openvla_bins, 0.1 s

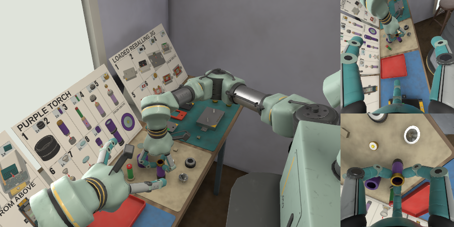R -32 175 988, 4 79 62, -32 59 -74, 24, tips 0 -20 129, 18 9 130, -17 10 129. L -98 140 662, 25 1 97, 96 11 -25, 142, tips 0 82 147, 71 -41 147, -71 -41 147. Camera 794, -1 -79 -61

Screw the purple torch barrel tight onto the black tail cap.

127 123 124 128 126 127 53 128 127 128 129 129 128 127 129 128 128 128 128 128 128 128 255 128 128 128 128 128 128 128 128 128
